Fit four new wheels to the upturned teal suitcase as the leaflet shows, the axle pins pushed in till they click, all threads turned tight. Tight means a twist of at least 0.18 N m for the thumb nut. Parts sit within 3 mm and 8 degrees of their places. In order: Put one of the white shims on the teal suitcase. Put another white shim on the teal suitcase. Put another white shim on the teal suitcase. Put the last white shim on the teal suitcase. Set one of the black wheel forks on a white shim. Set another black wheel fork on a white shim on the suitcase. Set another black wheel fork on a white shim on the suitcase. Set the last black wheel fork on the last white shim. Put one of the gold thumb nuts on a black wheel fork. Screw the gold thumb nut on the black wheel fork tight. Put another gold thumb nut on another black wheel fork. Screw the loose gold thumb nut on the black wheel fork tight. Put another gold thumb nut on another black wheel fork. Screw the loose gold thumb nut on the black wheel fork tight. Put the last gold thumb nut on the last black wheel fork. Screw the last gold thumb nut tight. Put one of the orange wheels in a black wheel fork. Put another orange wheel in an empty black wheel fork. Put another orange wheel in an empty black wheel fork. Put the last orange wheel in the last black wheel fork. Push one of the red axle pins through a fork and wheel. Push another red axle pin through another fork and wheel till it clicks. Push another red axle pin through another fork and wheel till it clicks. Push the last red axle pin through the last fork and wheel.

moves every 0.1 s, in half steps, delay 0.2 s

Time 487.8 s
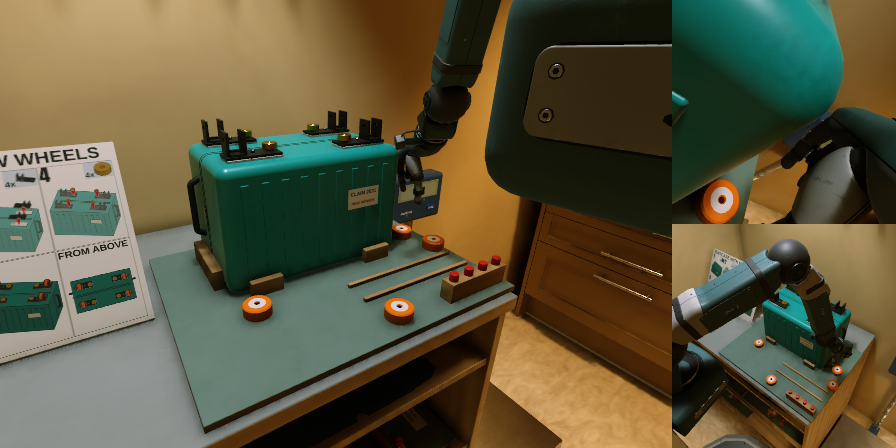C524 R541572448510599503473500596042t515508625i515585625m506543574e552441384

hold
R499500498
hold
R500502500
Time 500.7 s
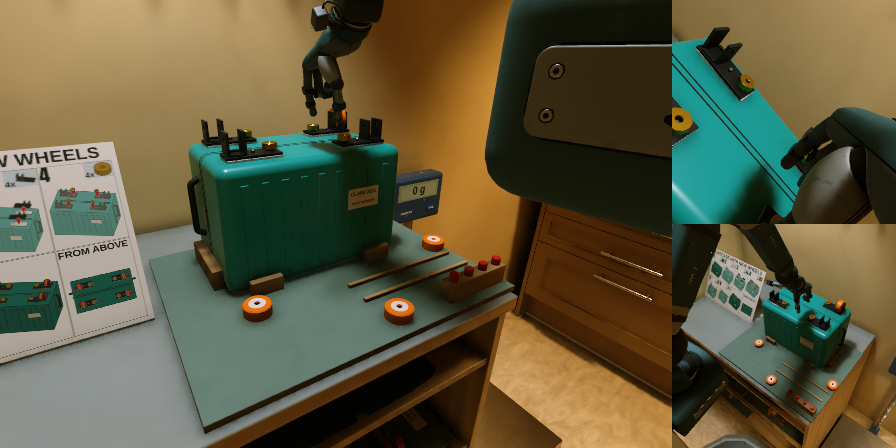C524 R494522415506600507439498579041t515509625i515585625m506544575e536396347

R478540404496486501500
R474550410497486503500
R469558415497486503500
R462568426496486501500
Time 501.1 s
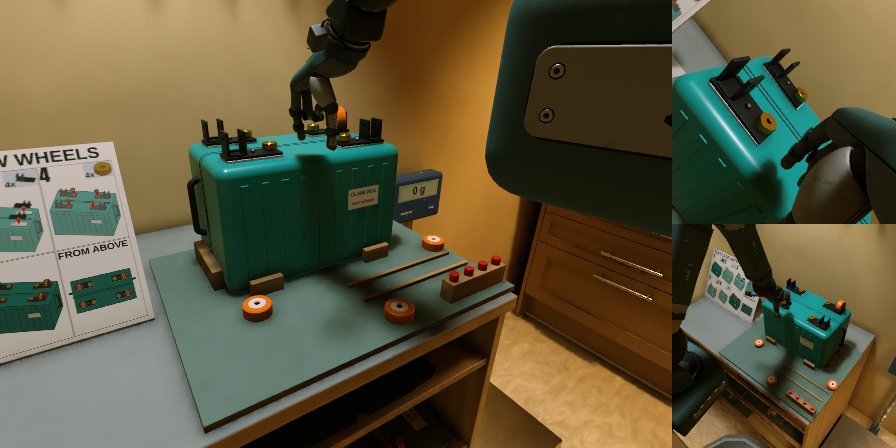C524 R490530394504600507432498573041t515509625i515585625m506544575e530397345

R455574437496486501500
R452582451496488501500
R450586460496488501500
R450588470497490503500
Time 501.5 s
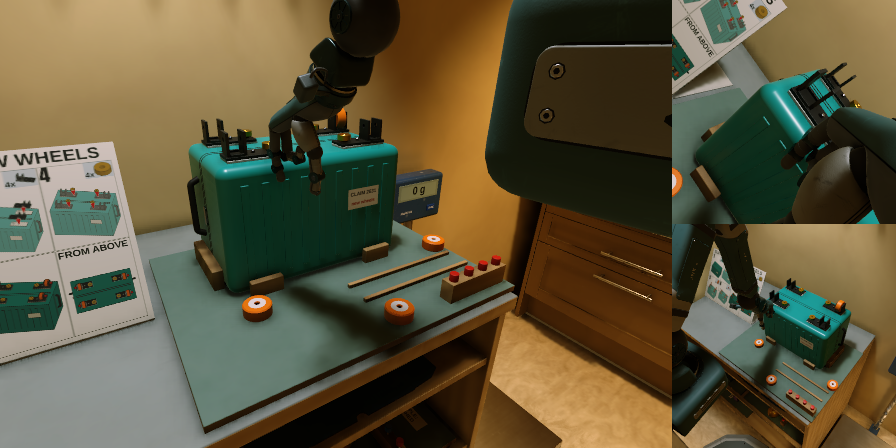C524 R483544380502600505425499566041t515509625i515585625m506544575e517408348

R452592476499492503500
R459594484498494501500
R465592491498496501500
R474584498
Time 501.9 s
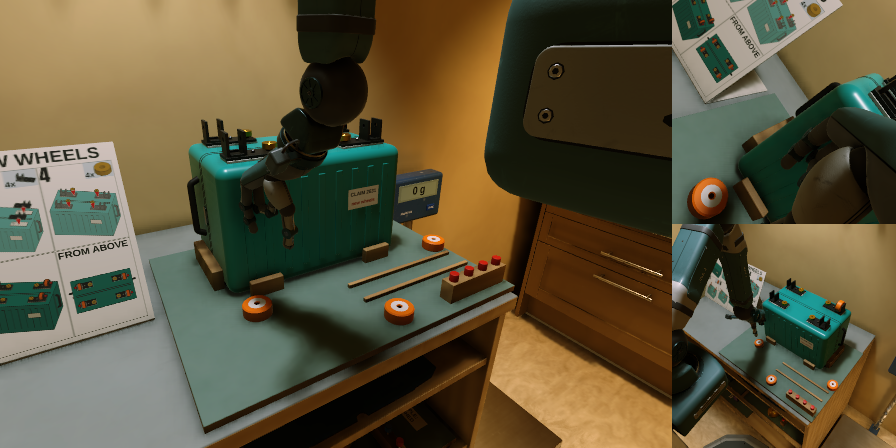C524 R473564374501600503421499561041t515509625i515585625m506544575e504426352

R484570503
R492540503500500500500
hold
hold
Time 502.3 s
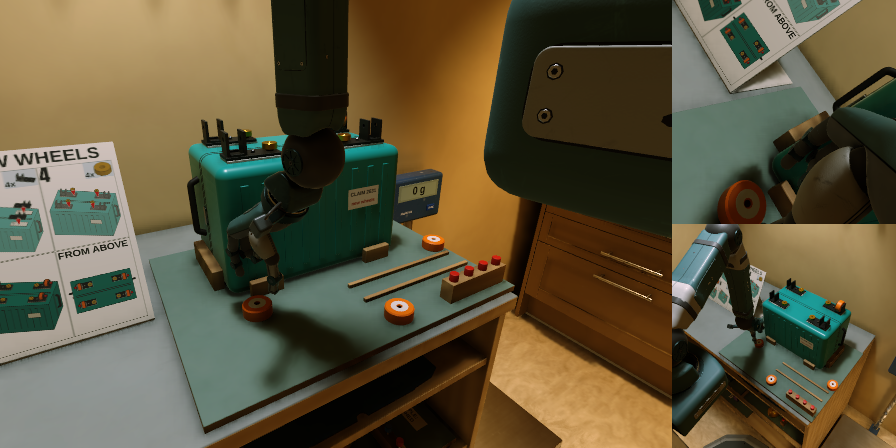C524 R468580374501600502420500560041t515509625i515585625m506544575e499440354

hold
R500520500
R500538500
R502540499
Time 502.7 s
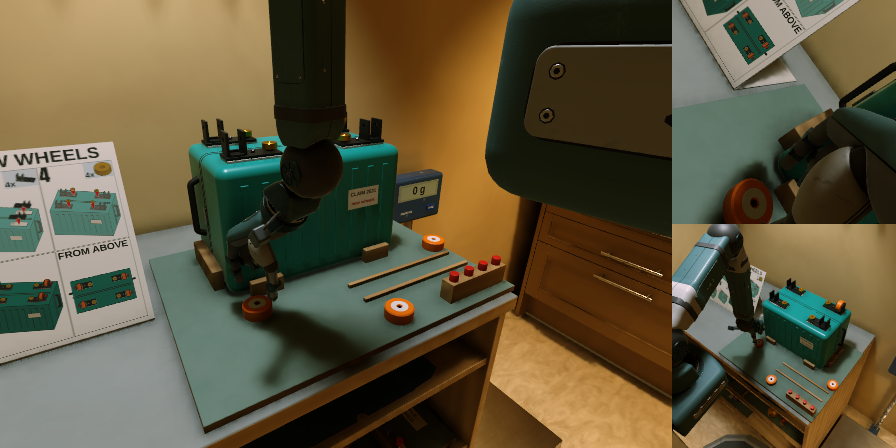C524 R468581374501600502420500560041t515509625i515585625m506544575e499441354

R502530499
R500524500
R500518500
R500512500
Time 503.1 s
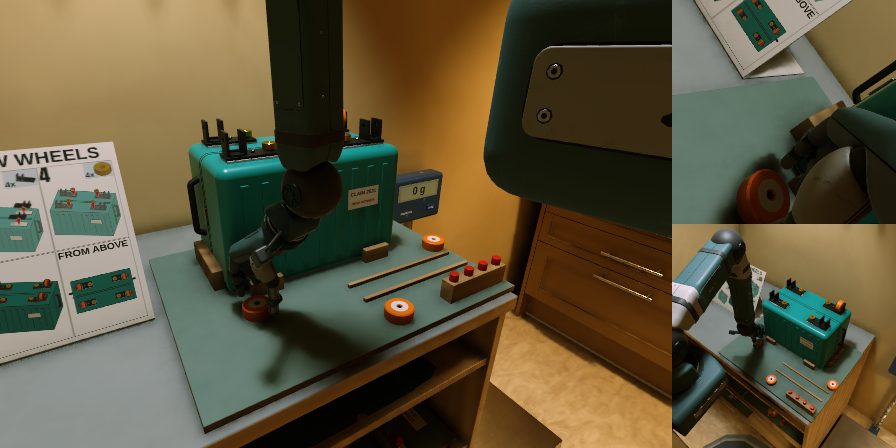C524 R468588374501600502420500560041t515509625i515585625m506544575e497448355

hold
hold
hold
Rt500504500i500495500
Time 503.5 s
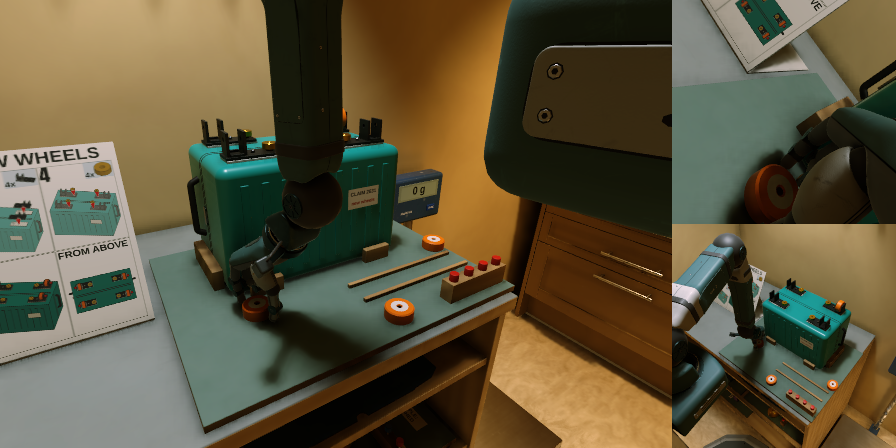C524 R468590374501600502420500560041t515509625i515585625m506544575e497450355

hold
hold
Rt500503500i500495500
Rt500503500i500495500
Rt500503500i500495500
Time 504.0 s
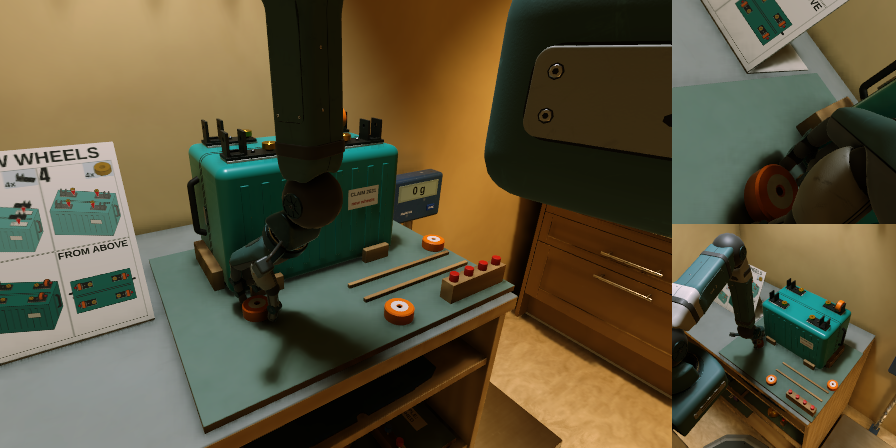C524 R468590374501600502420500560035t515512625i515580625m506544575e497450355

Rt500504500i500495500
Rt500504500i500498500
Rt500501500i500498500
Rt501505499i501494499m500500498
Rt501506499i501493499m500500497
Rt501507499i501492499m500500497
Rm500500497
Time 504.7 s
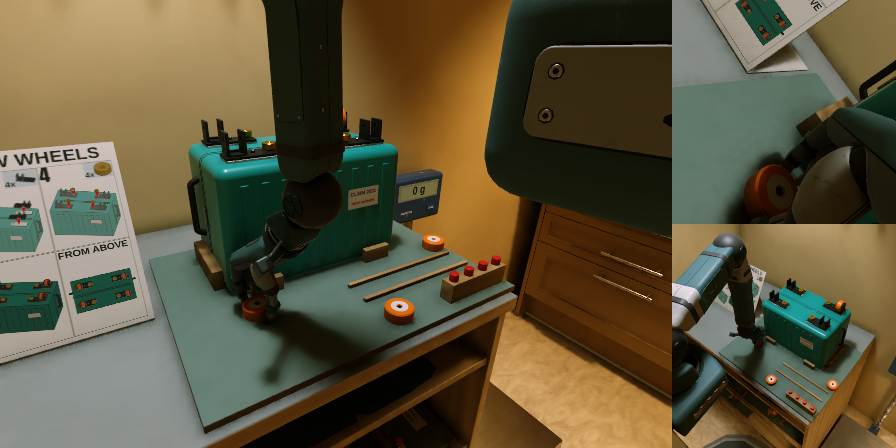C524 R468590374501600502420500560028t515516624i515574625m507544572e497450355

Rm500500497
Rm500500497
hold
Rt500507499m500500497
R500490500
R500474500
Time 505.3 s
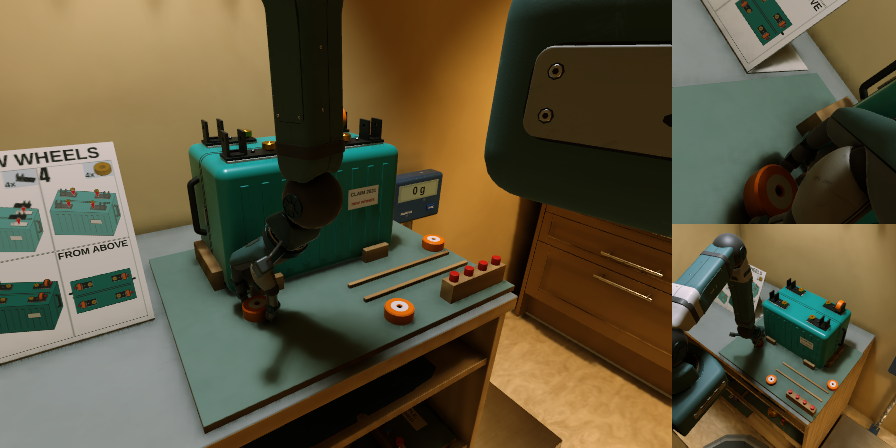C524 R468590374501600502420500560028t515516624i515574625m507544568e497450355

R499456498m500501498
R501442496
R502426493501500502500
R501410491499502503500
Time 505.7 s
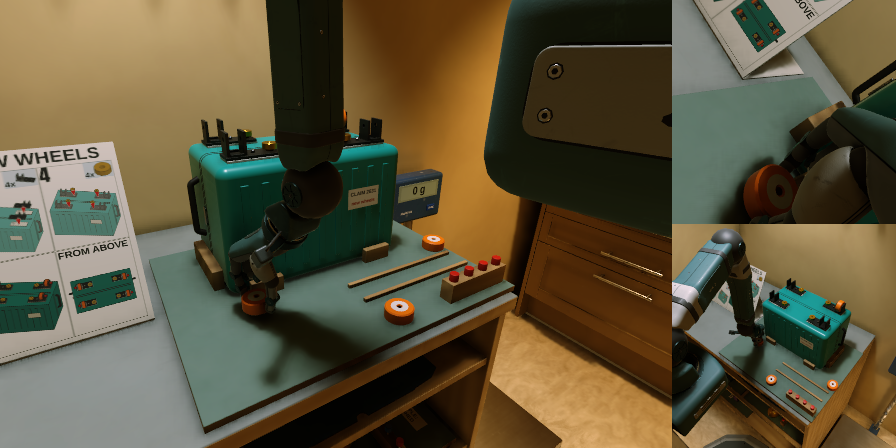C524 R468584374501600502420500560029t515516624i515574626m507545565e498442354

R499398492
R497394492499502503500
R492394496497504503500
R486394503497506503500
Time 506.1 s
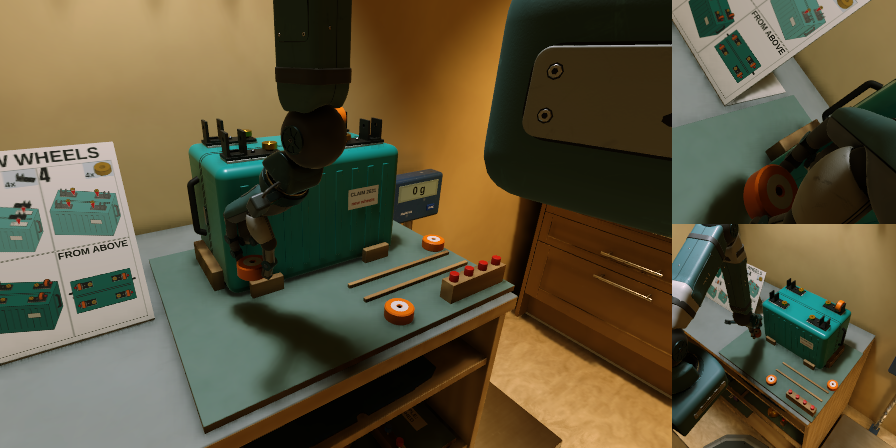C524 R468565372499600502420499560029t515516624i515574626m507545565e504423349

R480394511495506504500
R475396519495508504500
R470400529495510504500
R463406540495510504500
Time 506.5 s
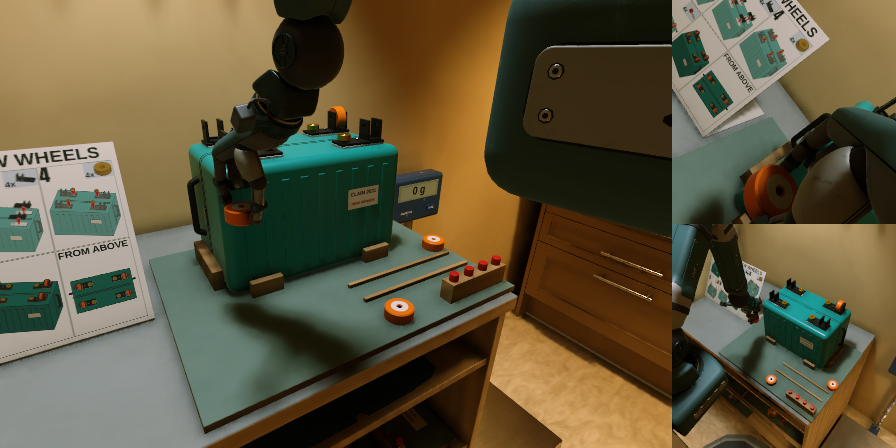C524 R465542373497600499423498564029t515516624i515574626m507545565e514405340

R458416552495512504500
R454428564495514504500
R452442575495516504500
R451456586496516506500
